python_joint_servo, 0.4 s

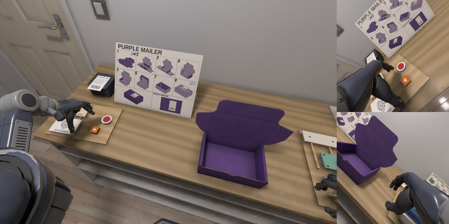R joints 96 6 -30 118 58 -101 -57, 338 -377 138, 30 8 -95, 92 25 31, 39, tips 15 20 124, 24 74 126, 6 74 125, -10 41 67, -21 39 60. L joints 96 44 -63 92 61 -79 -32, 407 482 105, -1 -1 -100, -99 15 1, 96, tips 15 9 124, 24 -101 126, 6 -103 126, -10 -41 67, -21 -39 60. Torso joints 600. Base. Head 16 50. Camera 106 22 657, 62 18 -77, 28 -96 0
right.servo_j([1.667, 0.097, -0.519, 2.062, 1.020, -1.756, -0.996])
right.gripper.move(0.039)
right.move_thumb(0.015, 0.020, 0.124)
right.move_index(0.024, 0.074, 0.126)
right.move_middle(0.006, 0.074, 0.125)
right.move_ring(-0.010, 0.041, 0.067)
right.move_little(-0.021, 0.039, 0.060)
left.servo_j([1.676, 0.768, -1.097, 1.599, 1.067, -1.380, -0.559])
left.gripper.move(0.096)
left.move_thumb(0.015, 0.009, 0.124)
left.move_index(0.024, -0.101, 0.126)
left.move_middle(0.006, -0.103, 0.126)
left.move_ring(-0.010, -0.041, 0.067)
left.move_little(-0.021, -0.039, 0.060)
torso.move(0.600)
base.move(0.000, 0.000, 0.000)
head.move(0.279, 0.871)

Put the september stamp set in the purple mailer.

right.servo_j([1.668, 0.096, -0.519, 2.061, 1.020, -1.756, -0.998])
right.move_little(-0.021, 0.039, 0.059)
left.servo_j([1.624, 0.855, -1.027, 1.290, 1.076, -1.237, -0.618])
left.move_index(0.024, -0.103, 0.126)
left.move_middle(0.006, -0.102, 0.126)
